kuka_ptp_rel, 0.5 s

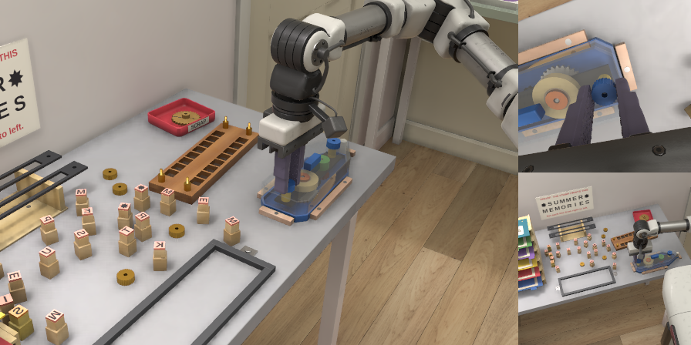R joints 31 104 -79 122 -73 92 -93, 576 210 58, 0 0 -100, -9 100 0, 23. Torso joints 486. Camera 60 888 602, 55 -65 -53, -74 -67 5

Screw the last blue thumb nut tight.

PTP_REL {A1 0.68, A2 4.31, A3 -2.23, A4 0.12, A5 2.28, A6 -4.10, A7 55.32}
GRIP(13.9)
